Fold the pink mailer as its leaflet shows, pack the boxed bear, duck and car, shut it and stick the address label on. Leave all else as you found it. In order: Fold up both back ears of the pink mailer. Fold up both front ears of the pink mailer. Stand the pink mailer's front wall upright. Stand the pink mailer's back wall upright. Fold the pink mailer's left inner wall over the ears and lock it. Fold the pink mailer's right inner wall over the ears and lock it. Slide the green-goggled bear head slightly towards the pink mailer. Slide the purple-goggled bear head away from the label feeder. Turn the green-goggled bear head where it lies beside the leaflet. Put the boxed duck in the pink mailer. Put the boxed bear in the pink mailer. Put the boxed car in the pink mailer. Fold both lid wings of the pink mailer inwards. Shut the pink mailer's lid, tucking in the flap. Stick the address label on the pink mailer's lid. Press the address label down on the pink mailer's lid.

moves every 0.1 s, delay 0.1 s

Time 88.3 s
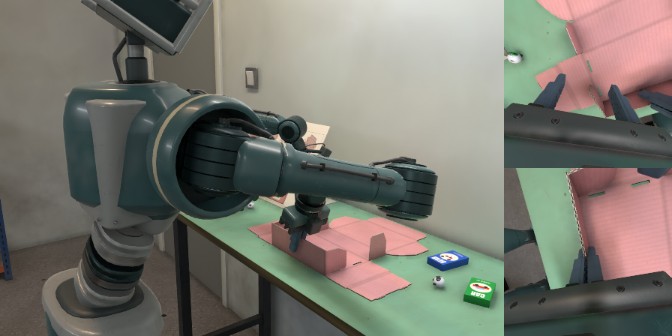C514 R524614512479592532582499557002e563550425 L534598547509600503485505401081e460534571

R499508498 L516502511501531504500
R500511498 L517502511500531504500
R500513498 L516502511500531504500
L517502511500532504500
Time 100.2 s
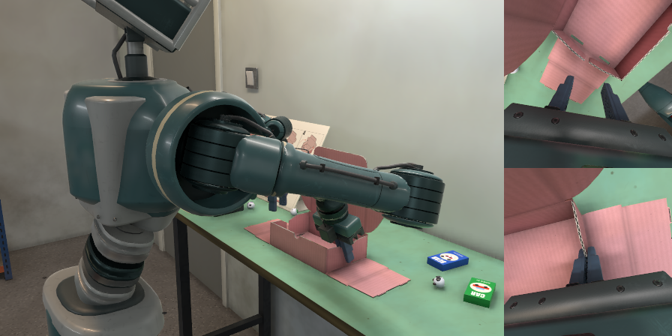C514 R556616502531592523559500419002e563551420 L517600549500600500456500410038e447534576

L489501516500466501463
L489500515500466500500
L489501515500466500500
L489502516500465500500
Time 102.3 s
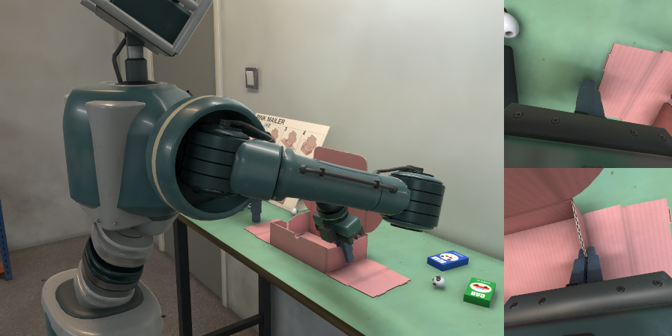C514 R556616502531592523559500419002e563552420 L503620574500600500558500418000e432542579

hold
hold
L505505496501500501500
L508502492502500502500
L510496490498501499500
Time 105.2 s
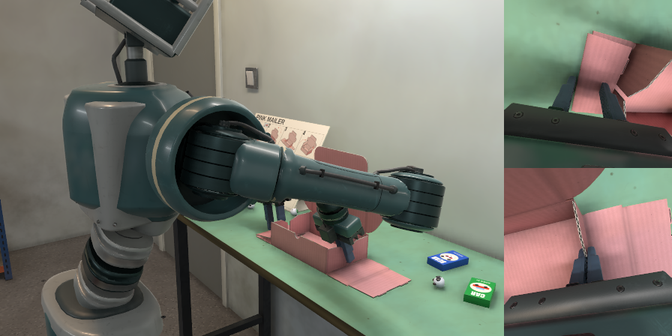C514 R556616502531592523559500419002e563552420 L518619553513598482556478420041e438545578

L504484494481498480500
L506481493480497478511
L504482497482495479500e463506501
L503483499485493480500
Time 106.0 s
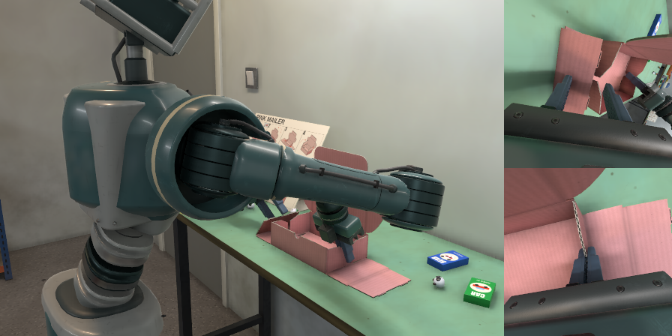C514 R556616503531592523559500419002e563552420 L520608551554571455541431441052e417550578

hold
hold
L499506509502504507514
L497512517505509513500
L499517513506510517500
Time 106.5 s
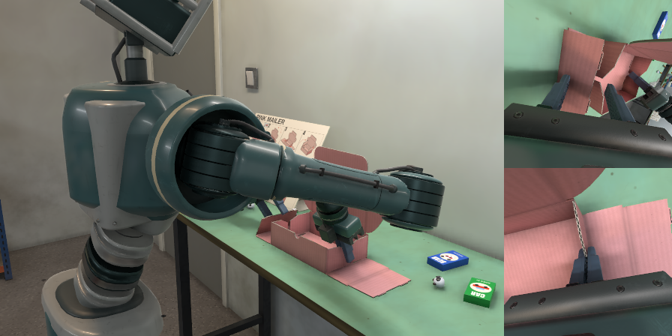C514 R556616503531592523559500419002e563552420 L519610554545577454544437436066e421549579

L501518502506507516500
L506512493503504509500
L509505489500501502500
L508500489495500497500
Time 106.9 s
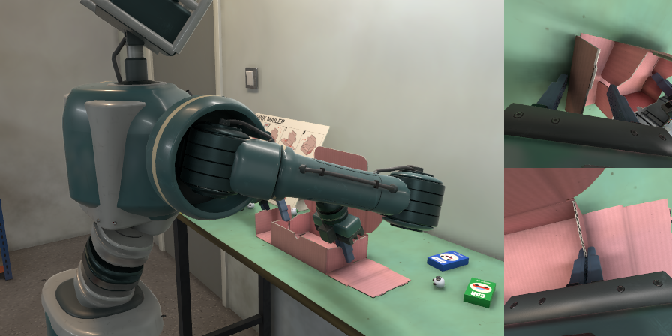C514 R556616503531592523559500419002e563552420 L520614553530584456548446430067e431549578

L507496490491500494500
L506491490491498491500
L507488490493496488500
L505488492496492487500
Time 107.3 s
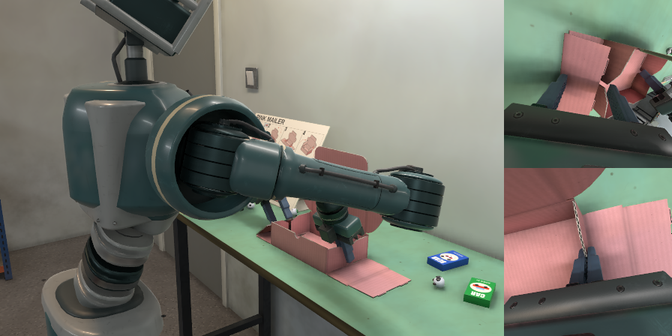C514 R556616503531592523559500419002e563552420 L522611550540577450543436436067e427551578

L505488494499490487500
L504492495500493491500
L502497499
hold
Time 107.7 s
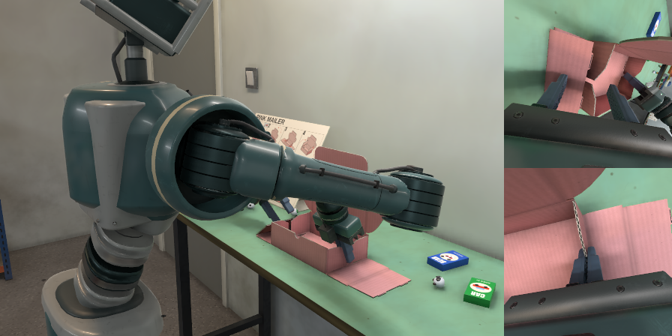C514 R556616503531592523559500419002e563552420 L523607549554571455540431440066e420551578

hold
hold
L499503502508501507500e510487503
L497505505517502515494
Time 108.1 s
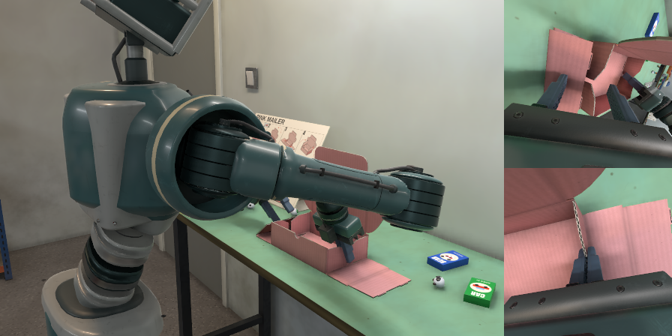C514 R556616503531592523559500419002e563552420 L522608549551574457542434438066e421549579

L497504508521502518500
L496504508521502517500
L497504508519501515500
L497503507517501513480
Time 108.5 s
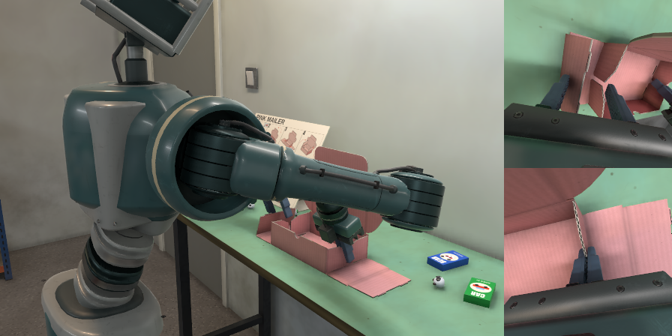C514 R556616503531592523559500419002e563552420 L520609552530594481553467422060e433542579

L497503507515500512500
L497503507515500512500
L497503507515500512500
L497502507515501512460
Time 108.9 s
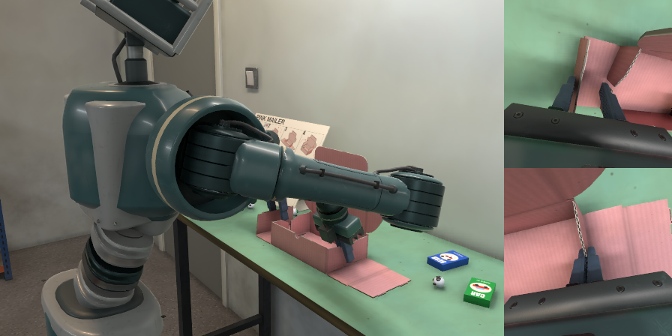C514 R556616503531592523559500419002e563552420 L519610555512599502556495417040e443539578

L497502507513501510500
L497503506511500508500
L498502504
hold
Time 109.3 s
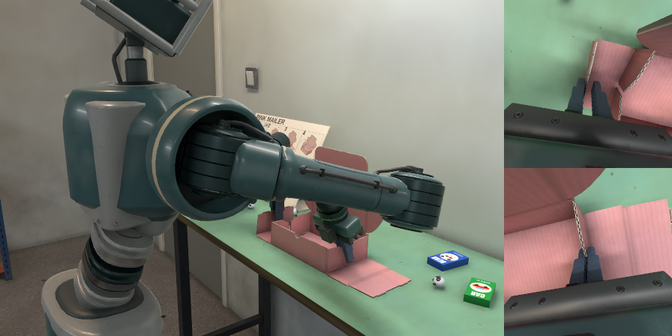C514 R556616503531592523559500419002e563552420 L517610557501598517555514418005e450537575

L501501501500500500500
L502500499e503496499
L503492498
L504482495
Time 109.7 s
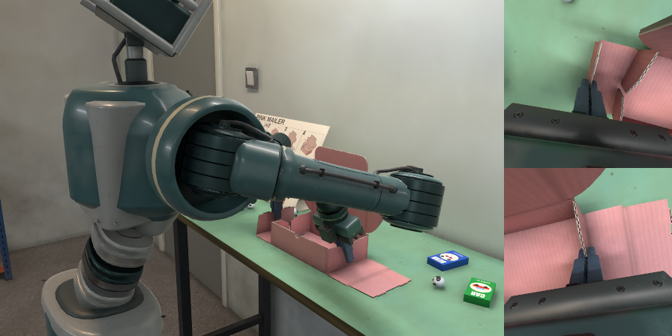C514 R556616503531592523559500419002e563552420 L517609557500598518556515418002e450536575

L506476491
L509475487
L512477482
L514481479
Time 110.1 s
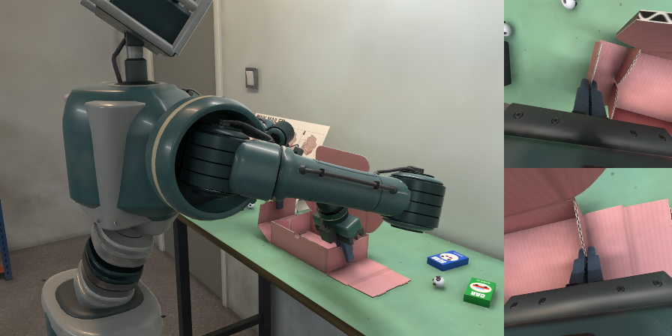C514 R556616503532592523559500419002e563552420 L519599554499598519556516419002e453532574

L515486478
L515492478
L510498485
hold
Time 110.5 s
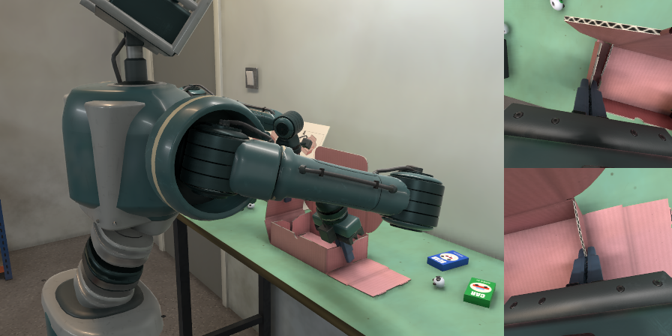C514 R556616503532592523559500419002e563552420 L524594547500598519556516419002e459530571

hold
L502505498498501499500
hold
L501505499498501499512
L499503503495501497500
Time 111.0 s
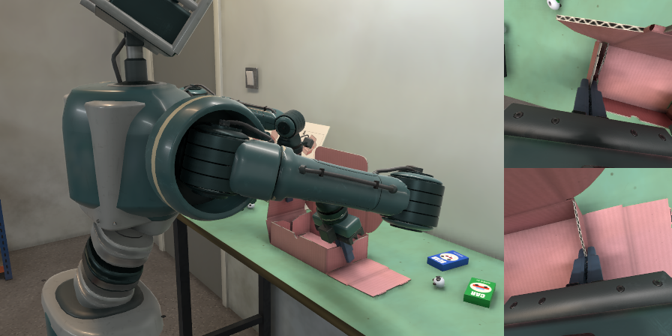C514 R556616503532592523559500419002e563552420 L524594547500598519556516418002e459530571

L495499510491500494506
L490494518485500491500e457501519
L486494524480500488500
L483499529478500486500
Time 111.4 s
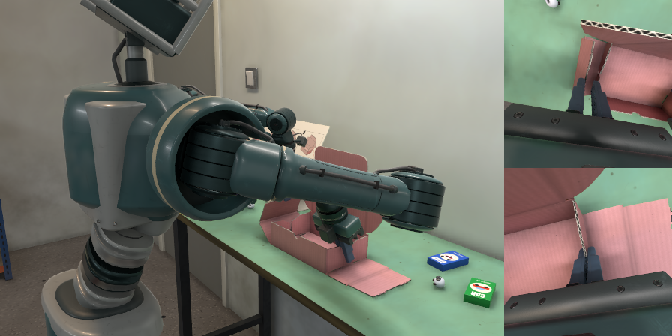C514 R556616503532592523559500419002e563552420 L521593551510599504556498417013e443531578

L483505529479500486500
L489505519487500491500
L497503508
hold
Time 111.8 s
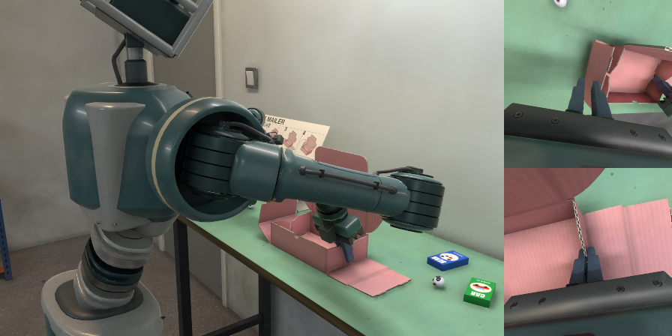C514 R556616503532592523559500419002e563552420 L515593561526595481553469421013e426536580

hold
hold
hold
L499520503490500494500
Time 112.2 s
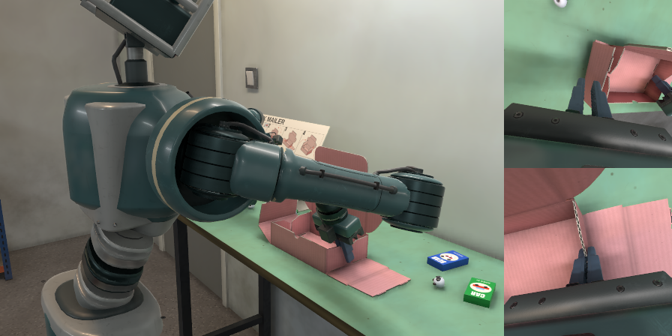C514 R556616503532592523559500419002e563552420 L515593560526595481553469421013e426536580

L498538504480500488523
L501542500476499485500
L509533491479499486532
L513521484485499489500
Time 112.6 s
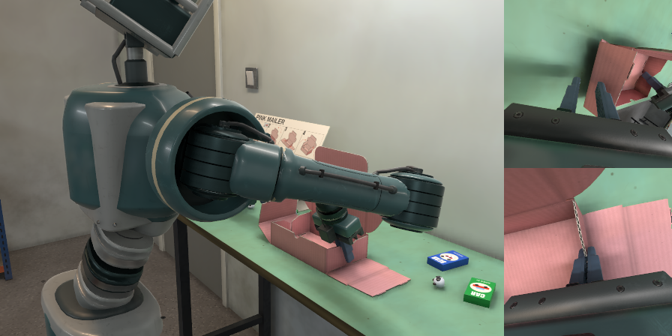C514 R556616503532592523559500419002e563552420 L516608559543578455544438435036e419548579

L515512480492498492516e504512497
L514503481498496494500e502502499
L512497483502494495500
L511492487504492493500
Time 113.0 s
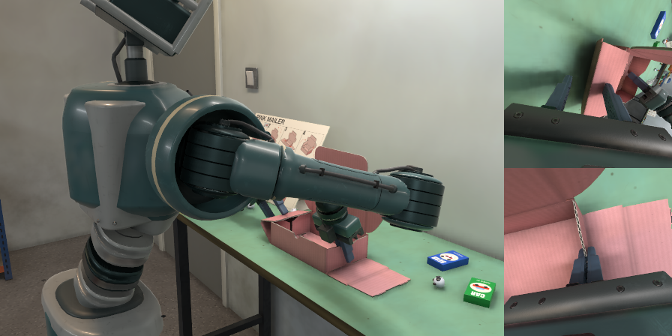C514 R556616503532592523559500419002e563552420 L521609552554570453540430441052e419550578

L512489489506490491500
L512490491509489493500
L512493490511490496500e508485503
L512497490514492498497
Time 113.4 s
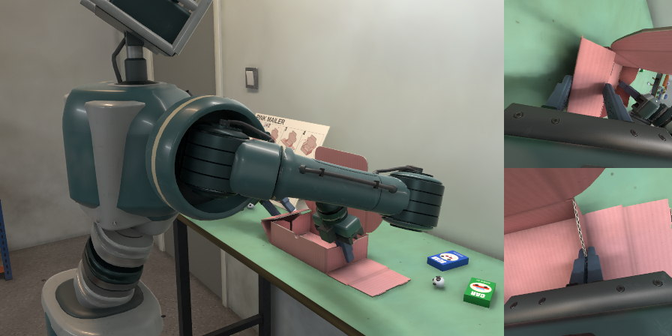C514 R556616503532592523559500419002e563552420 L526605547566569471543434438052e419546579

L512502490516493499500
L512504492516494500500
L508503496510496500500
hold
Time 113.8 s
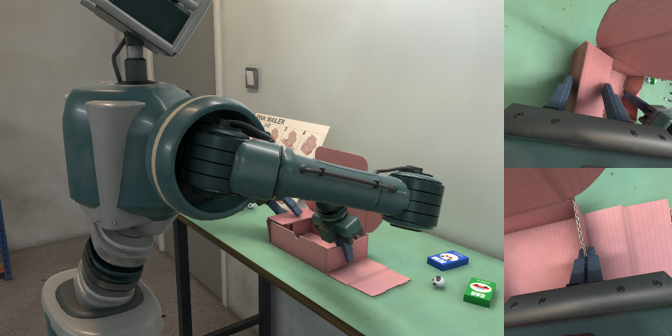C514 R556616503532592523559500419002e563552420 L529605544568573491547447430049e426547579

L502502502500499500500
hold
hold
hold
R499511498 L507505498509498502495
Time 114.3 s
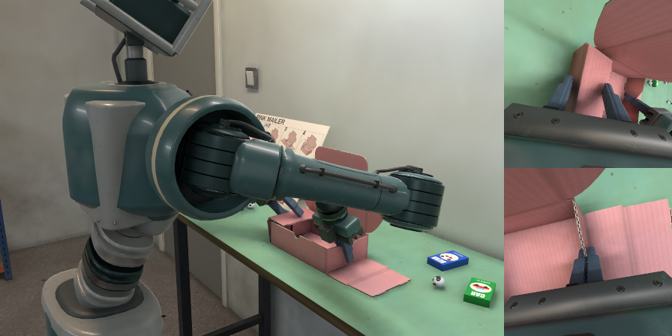C514 R556616503532592523559500419002e563552420 L530605544568573492548447430049e426547579

R499508498 L511509497519497504492
L510510496522497504500
L505511499522497504500e531507492
L502512500521498506500e531505491
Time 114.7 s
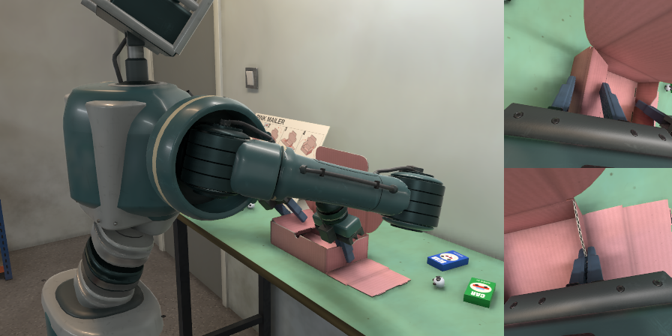C514 R556616502532592523559500419002e563552420 L533608543564576513553468421041e438551577

L501514501519499508500e531503490
L500512501517500510500
L499510502516500510500
L498507504515500510500
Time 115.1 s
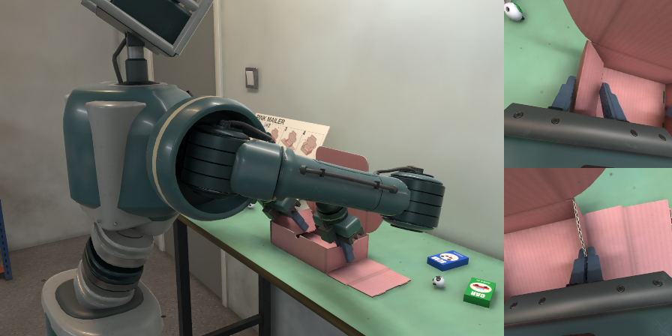C514 R556616502532592523559500419002e563552420 L533613543555577534556496417041e450552573

L498507504514499509500
L498505505
L498504505503500502467
L497501505499500500500
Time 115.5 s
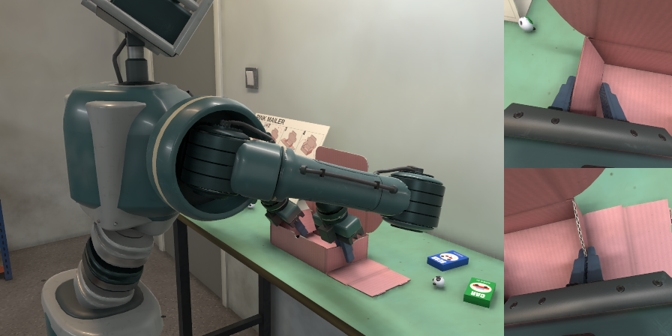C514 R556616503532592523559500419002e563552420 L532615545547576546556515418041e455552571

L498499505497500498500
L499499504495500497500
L500500502494499496500
L501501500494499496500
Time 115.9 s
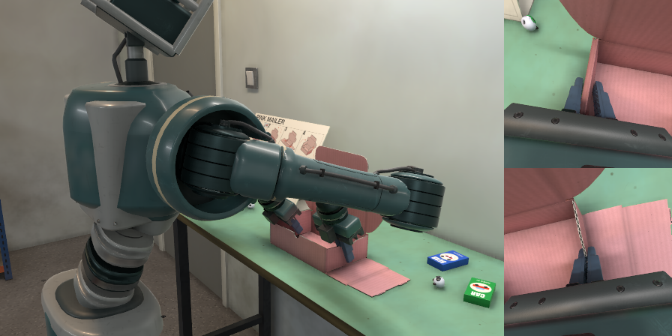C514 R556616503532592523559501419002e563552419 L531614547550577541556508417012e449552573

L501502500496499497500
hold
hold
hold
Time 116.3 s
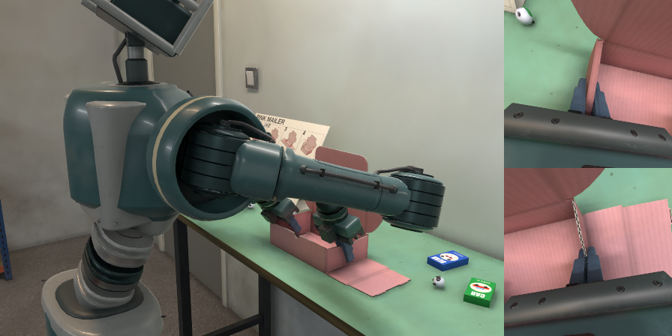C514 R556616503532592523559500419002e563552420 L531615546553577536556501417009e447552574

L499502504505500503500e507496498
L496503507509500506507e511495497
L495505509512499508500
L495507509512498508514
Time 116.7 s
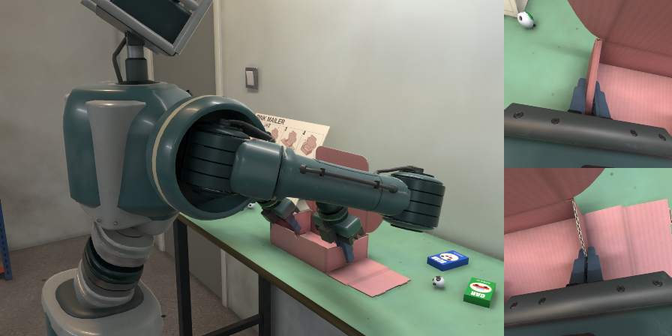C514 R556616503532592523559500419002e563552420 L530615547550576541555509417016e450551573

L497508507509498506500
L498511505506499504500
L498515503
L499519503501499501500
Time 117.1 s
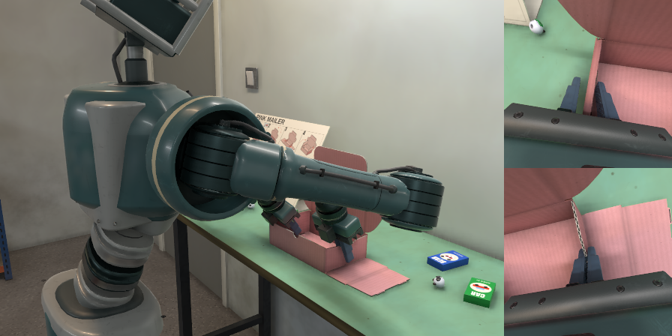C514 R556616503532592523559500419002e563552420 L529616548545575549555520419026e453552571

L499521502499499500500
L500522502499499499500
L500521502
hold
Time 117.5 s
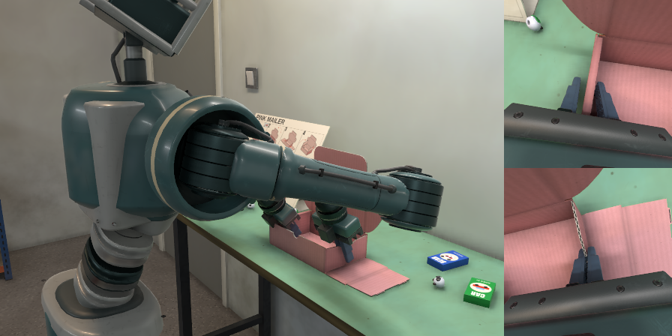C514 R556616503532592523558500419002e563552420 L530617548545576547555518418025e453552571

hold
L501518500497500496500
R500508498499499501512 L502515498493500494500
L503512496491499492500e489505503
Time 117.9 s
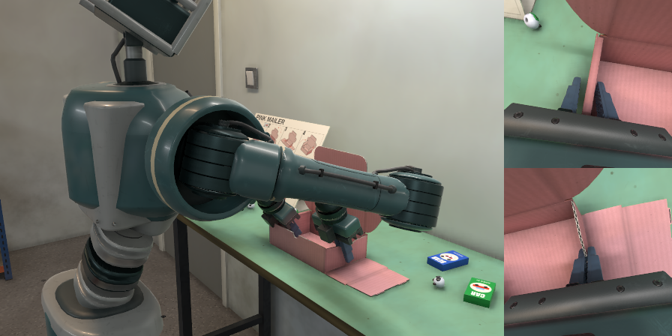C514 R556617502531592523559500419006e563552420 L530617547547578542555511417026e451553572

R500502499499499501500 L504509497492499492482
R497484499498500503500 L503508499496499494500
R493470497496501506500 L501508501500500496500
R491463495495502508500
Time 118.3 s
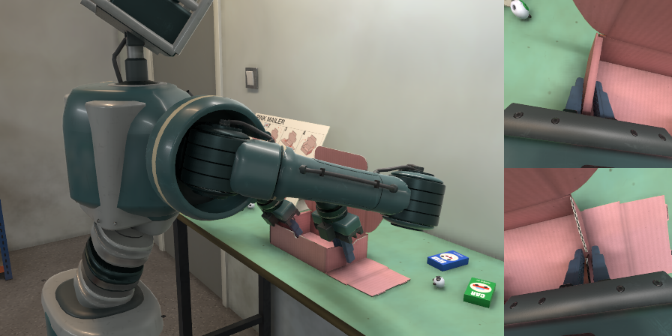C514 R554612501527594520558500419014e564550420 L531617546552578535556500417011e448552573

R493463493495502508500
R505470482495501508500 L500510501501499498500
R518480468494501510486e504484472
R528493458492500512500e502490465 L500510501501499499497
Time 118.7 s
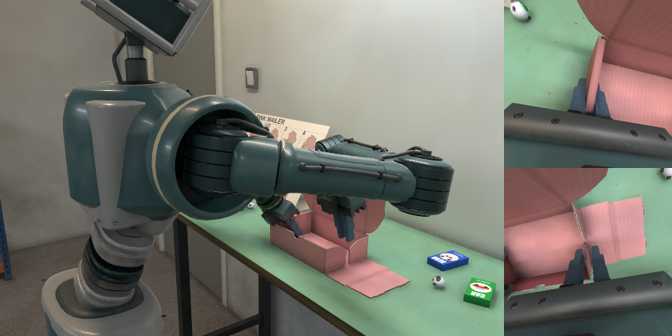C514 R556599493516598511557500418011e565543414 L531617546552578535556500417009e448552574

R532503455492500513500e500494464
R533515454493500511500
R532521458495500507500
R526524467497500504500
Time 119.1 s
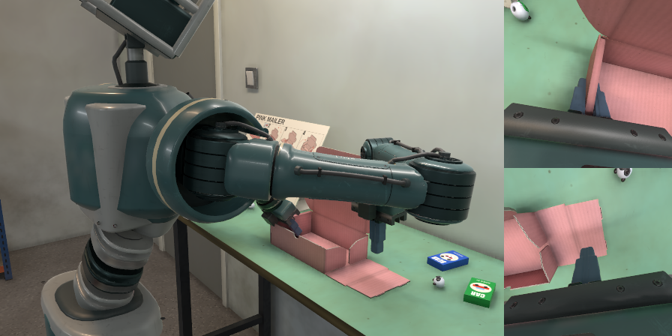C514 R570603475502600502557500418000e565542399 L531617546552578535556500417009e448553574

R519523478
R510515489
hold
hold
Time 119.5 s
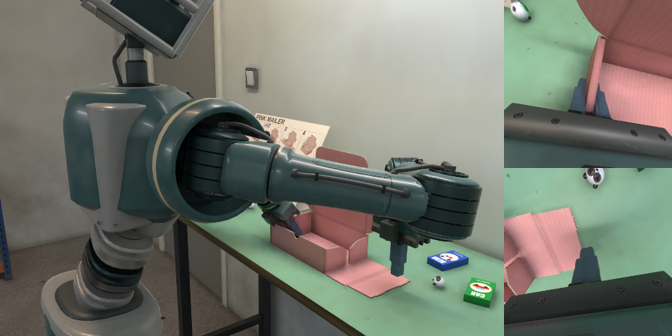C514 R575609469500600501557500418000e564544395 L531617546552578535556500417009e448553574

hold
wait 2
R501501502
hold
hold
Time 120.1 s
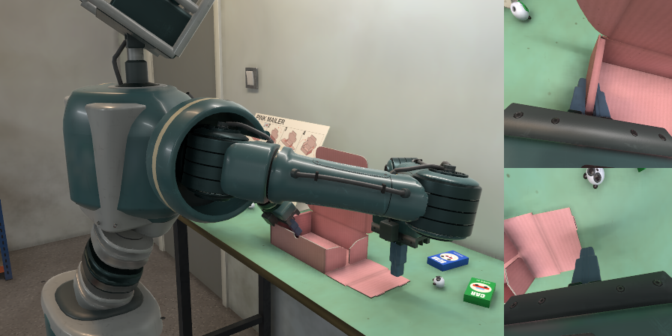C514 R575609469500600501557500418000e564545395 L531617546552578535556500417009e448553574

hold
R502516500
R503531499
R503533499499499500500
R501525501
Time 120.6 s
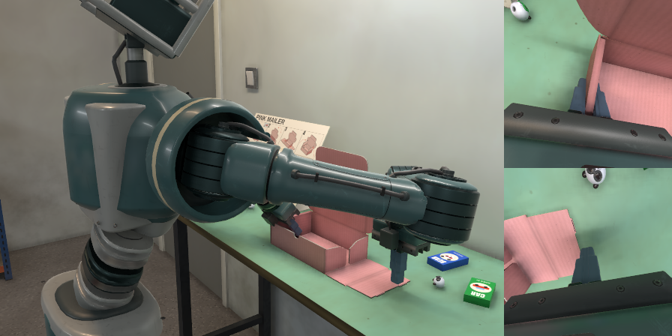C514 R575617469500600500557500418000e564548396 L531617546552578535556500417009e448553574

R500514502
hold
hold
R497504506498501499500
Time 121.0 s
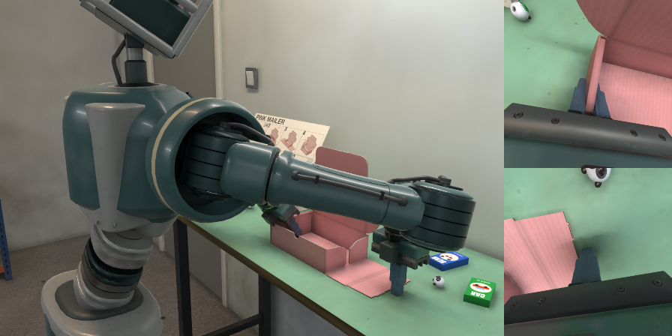C514 R575620469500600500558500418000e563549397 L531617546552578535556500417009e448553574

R495501510
R494495512502500501500e501496504
R496489508508500505500
R495485509513500508500
